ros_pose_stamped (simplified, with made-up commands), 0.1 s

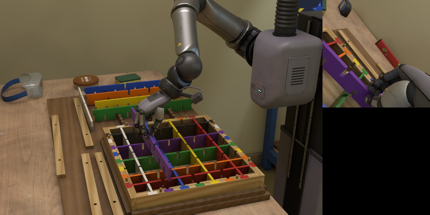R 501 127 122, 8 0 -100, 100 0 8, 1, tips 12 33 104, 20 46 105, 5 46 104, -8 29 53. Base. Camera 753 1100 636, -26 -88 -40, -96 28 0
pose: {position: {x: 0.5007, y: 0.1273, z: 0.1223}, orientation: {x: 0.706, y: 0.707, z: 0.030, w: 0.027}}
gripper: {position: 0.0008}
thumb: {thumb_x: 0.0121, thumb_y: 0.0327, thumb_z: 0.1040}
index: {index_x: 0.0199, index_y: 0.0458, index_z: 0.1053}
middle: {middle_x: 0.0050, middle_y: 0.0464, middle_z: 0.1045}
ring: {ring_x: -0.0081, ring_y: 0.0293, ring_z: 0.0525}
base: {forward: 0.0000, left: 0.0000, turn_left: 0.000}

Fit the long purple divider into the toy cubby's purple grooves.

pose: {position: {x: 0.5013, y: 0.1262, z: 0.1158}, orientation: {x: 0.712, y: 0.701, z: 0.040, w: 0.028}}
gripper: {position: 0.0002}
thumb: {thumb_x: 0.0144, thumb_y: 0.0506, thumb_z: 0.0963}
index: {index_x: 0.0178, index_y: 0.0362, index_z: 0.1014}
middle: {middle_x: 0.0045, middle_y: 0.0384, middle_z: 0.1004}
ring: {ring_x: -0.0081, ring_y: 0.0292, ring_z: 0.0525}
base: {forward: 0.0000, left: 0.0001, turn_left: 0.000}
